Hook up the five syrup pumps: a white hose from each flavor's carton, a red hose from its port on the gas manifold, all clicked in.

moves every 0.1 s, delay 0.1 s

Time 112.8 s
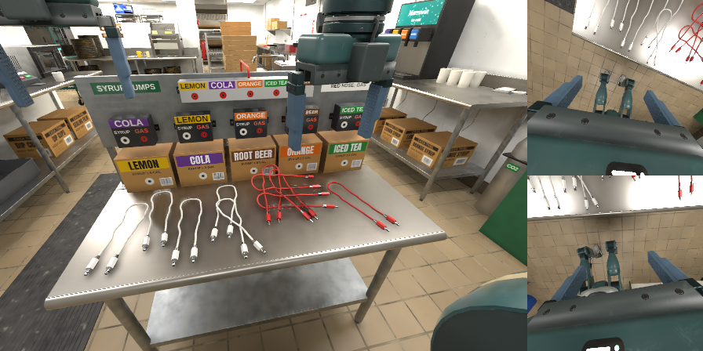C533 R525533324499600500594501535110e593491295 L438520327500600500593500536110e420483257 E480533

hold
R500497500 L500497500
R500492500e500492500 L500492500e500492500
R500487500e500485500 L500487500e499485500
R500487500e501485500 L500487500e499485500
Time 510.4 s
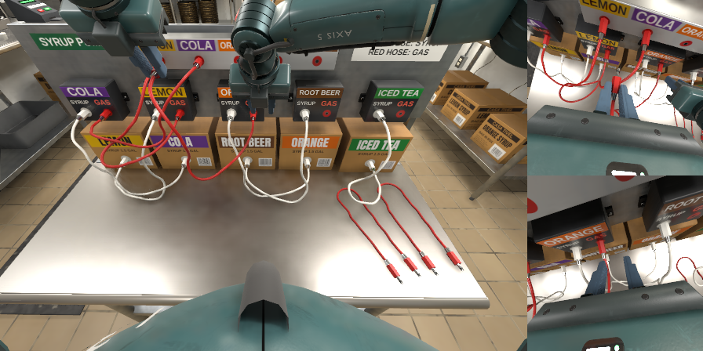C546 R505564367505586551600500490031e571504305 L455538353500586552600500500014e395500283 E500546

R553489476490512502500e540490484 L519497504
R545491479492511501500 L526496505
R533494485494508501500 L526496505e521490510
R521497491495505501500 L519498504
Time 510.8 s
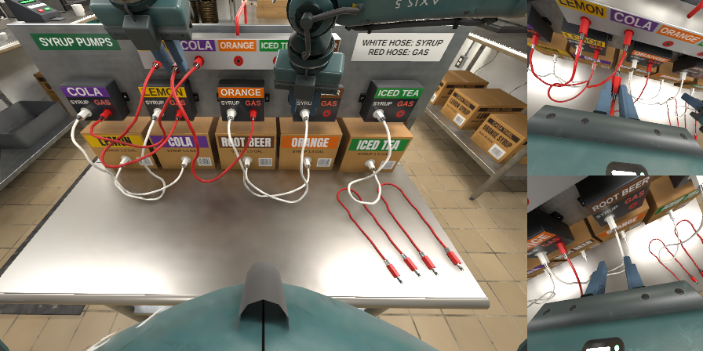C546 R526559358510592538597500474031e586501298 L465537355500586552600500500014e403497288 E500546

R516497493496504501500 L517498503
R518496491496505501500 L521497504500501499500
R528494487495507501500 L526496505
R539491482494509502500 L526496505
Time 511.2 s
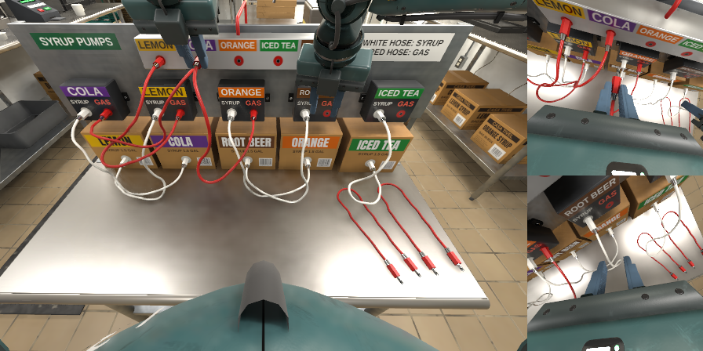C546 R533558354510594532595501468031e591501296 L472536357501586552600500499014e408496290 E500546

R541490481493510503500 L522497504
R535492483493509503500 L517498504
R524494488495507502500e515499487 L514502511
R514496493497504501500 L513508523
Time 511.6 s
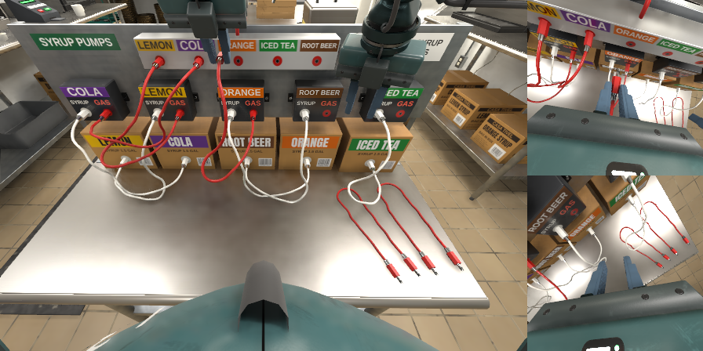C546 R550554346510597521589501455031e604502287 L483535359501586552600500499014e418494295 E500546

R515496493497504501500 L511511526
R524495489496506502500 L506509521
R535491483494509503500 L502505513
R545487477493512505500
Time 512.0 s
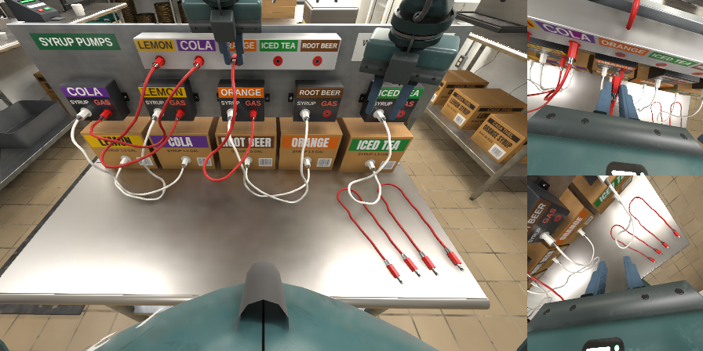C546 R559552342509598515585500448031e611504281 L487539369501586552600500499014e424498299 E500546

R548486476492513506500
R545487477492512505500e522509473
R536490482494510504500e516507478
R523493488496507503500
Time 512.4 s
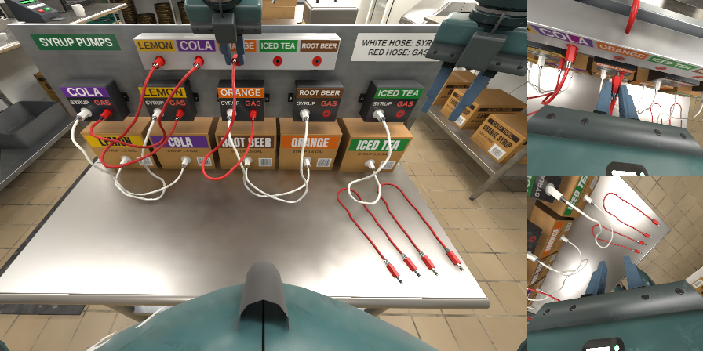C546 R579546332502600503574501433031e621508270 L486539369501586552600500499014e423498299 E500546

R512496494
R505499498499501500500
hold
R500500500
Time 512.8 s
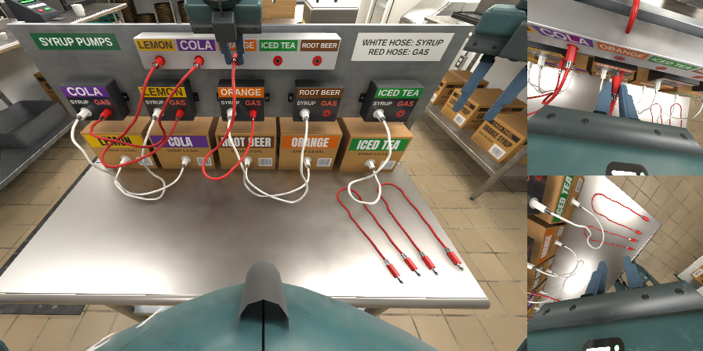C546 R584545330500600500571500430031e623509268 L486539369501586552600500499014e424498299 E500546

hold
L501502501
L501505503501500500500
L500508507
L500511511501500500500
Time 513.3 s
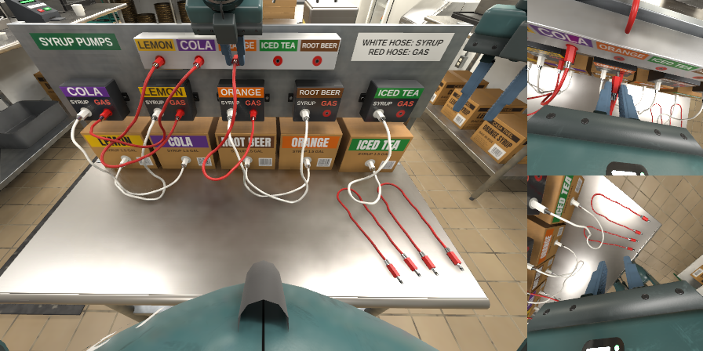C546 R584545330500600500571500430031e622509268 L487540370501585552600500499014e424498300 E500546

L500510512501500500500e504503503
L499507510501500500500
L499503508
L499502507
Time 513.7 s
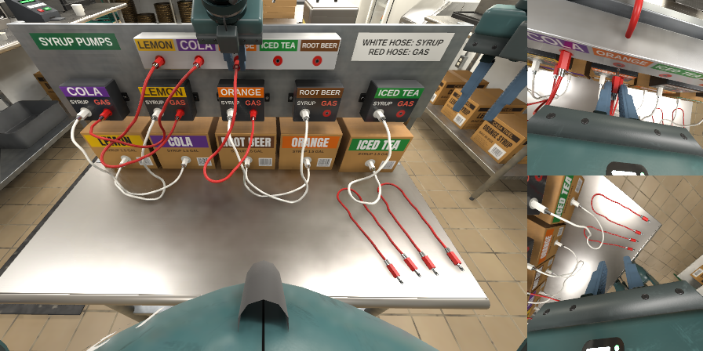C546 R584545330500600500571500430031e622509268 L486544375501584554600500499014e425500301 E500546

L500501507
L500501508501500500500
L500501507
hold
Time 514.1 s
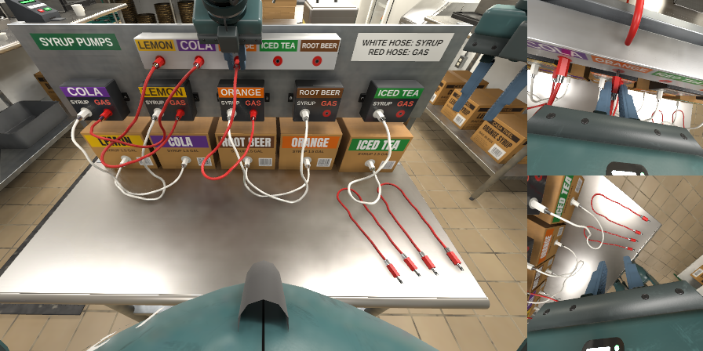C546 R584544330500600500571500430031e622509268 L486544378501584554600500499014e427501302 E500546

hold
hold
hold
L500501507
L500500509
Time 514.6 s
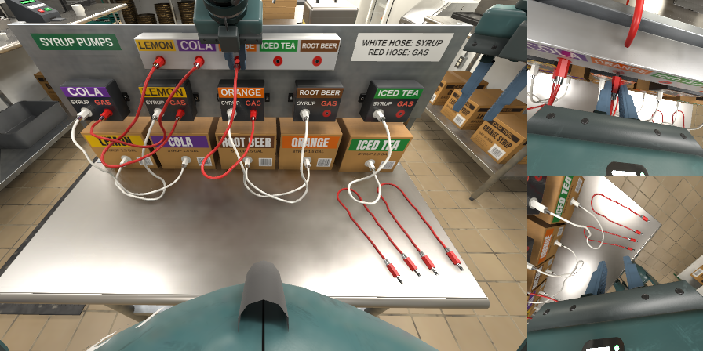C546 R584545330500600500571500430031e622509268 L487544378501584554600500499014e427501303 E500546

L500500512502500500500
L500500514
R500501502 L500500517503500499500
L500500518504500498500
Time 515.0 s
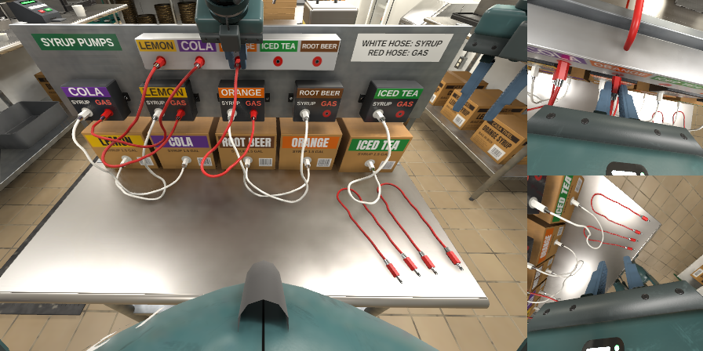C546 R584544330500600501571500430031e623509269 L487544380500585553600500499014e429502304 E500546

L500500518505500492500
L499500517505500484500
L499500516504500481500
L499500515504499483500
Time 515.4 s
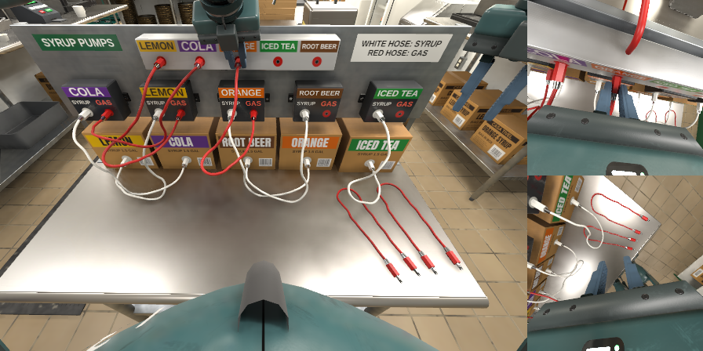C546 R584544330500600501571500430031e623509269 L487544381512584553599486499014e422505304 E500546

L500500514504499496500
L500500514504499509500
L500500514504499516500
L500500514504500517500
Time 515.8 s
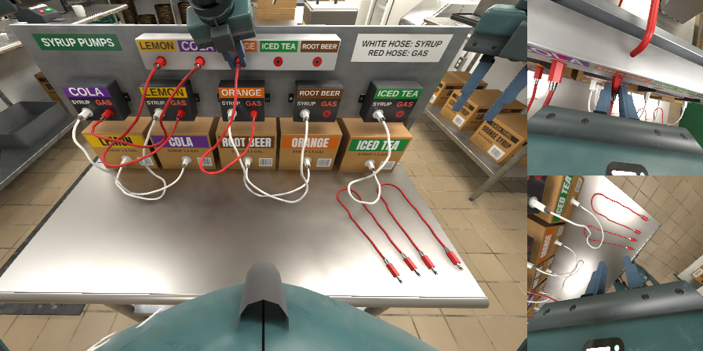C546 R584544330500600501571500430031e623509269 L487544381512584553599487500014e425504304 E500546

L500499514504500511500
hold
hold
L500499514504500492500
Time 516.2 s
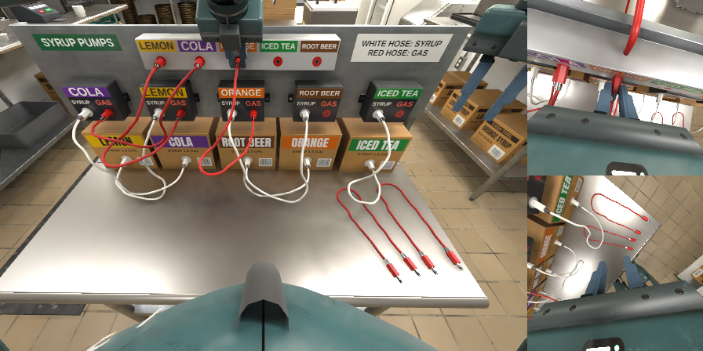C546 R584544330500600501571500430031e623509269 L487544381500585553600500500014e429503304 E500546

L500499515504500484500
L500499515504500480500
L500499514504499482500
L500500514504499496500
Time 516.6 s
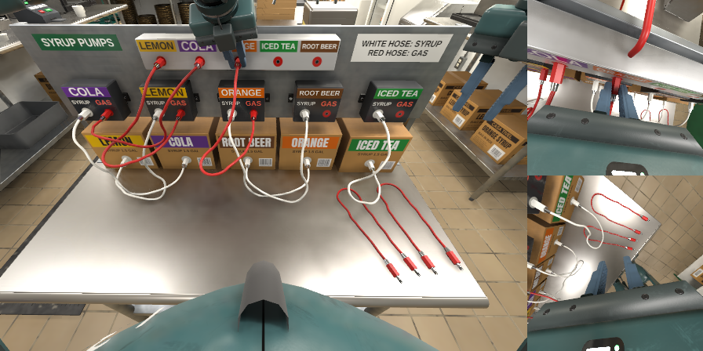C546 R584544330500600501571500430031e623509269 L487544381515583553598482500014e422506304 E500546

L500500513504500510500
L500500513504500517500
L500500512504500517500e526488501
L500500508503500511500
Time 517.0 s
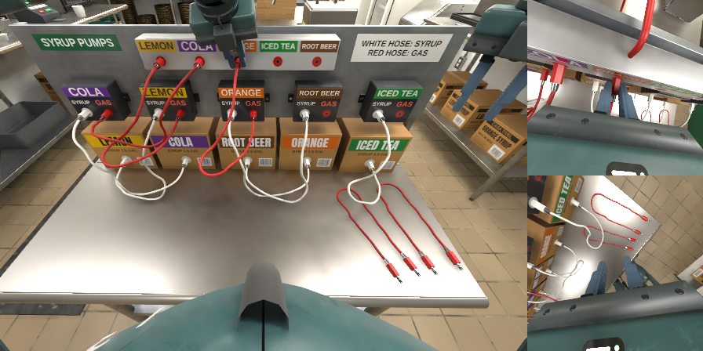C546 R584544330500600501571500430031e623509269 L487544381506584554600493500013e428503304 E500546

L500501503502501504500
L500501500501501500500
L501501498
L501501497
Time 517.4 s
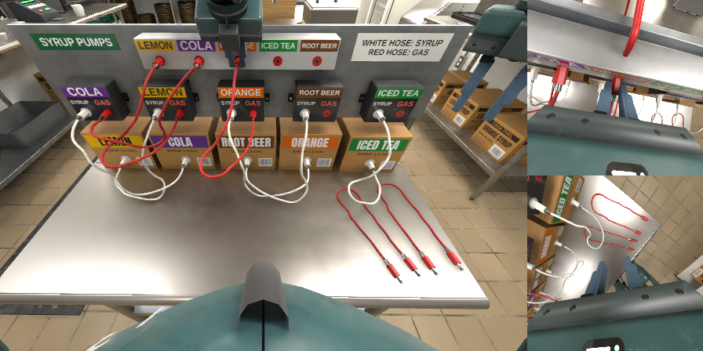C546 R584545330500600500571500430031e622509268 L486544380500584554600500500013e428502303 E500546

hold
L501501497499500500500
hold
L500501498
L500500504500500500500
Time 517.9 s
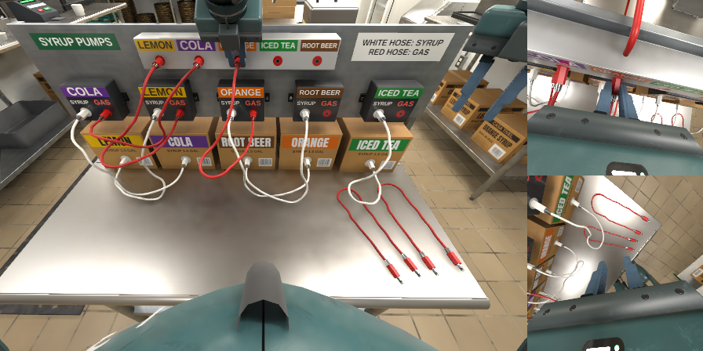C546 R584545330500600500571500430031e622509268 L486544380500584555600500500013e428501302 E500546

L500499510501500499500
L500499513502500492500
L500499515503500485500
L500499515503500481500
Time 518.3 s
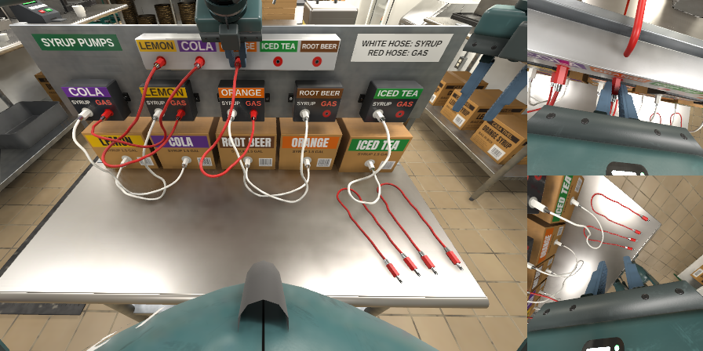C546 R584544330500600501571500430031e622509269 L487544382504584554600496500013e427503304 E500546

L499500514504500483500
L500500514504499496500
L500500515504499510500
L500500515504499517500
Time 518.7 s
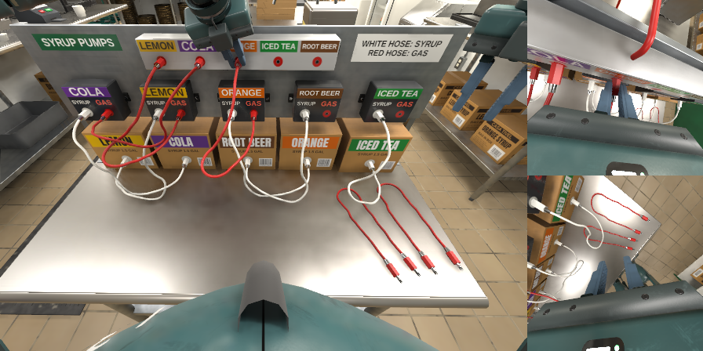C546 R584544330500600501571500430031e623509269 L487544382519583553598478499012e421506304 E500546

L500500515504499515500
L500500515504500502500
L500500515504500491500
L500500515504500497500
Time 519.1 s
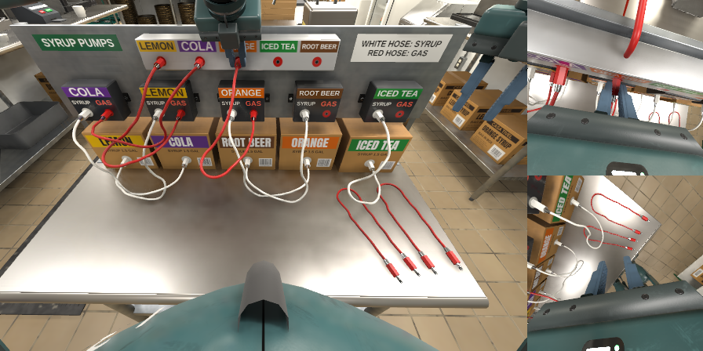C546 R584544330500600501571500430031e622509269 L486544382504585553600495500012e427503305 E500546

L500500514504500508500
L500500509503500509500
L500501504
L500501501502500500500
